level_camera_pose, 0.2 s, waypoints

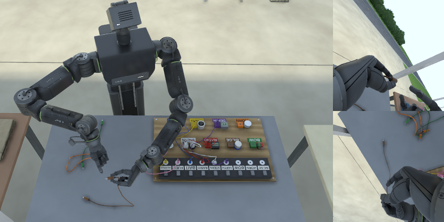R -247 1120 537, 40 29 -87, -6 95 30, 13, tips 12 21 105, 13 57 105, 5 36 62, -8 34 55, -18 34 49. L -193 1136 506, -100 -5 -8, -6 -24 97, 4, tips 12 -26 104, 14 -46 105, 6 -38 53, -9 -36 47, -18 -35 43. Base. Camera 1436, 2 79 61, 100 -3 0
R438780384540529413494595530013t500500500i500500500m500500500r500500500l500500500 L452784376400495492494476597004t500500500i500500500m500500500r500500500l500500500 B500500500

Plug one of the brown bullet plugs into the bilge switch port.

R430779385540530413494595530013l500500499 L452784376400495492494476597000t501488497i502511496
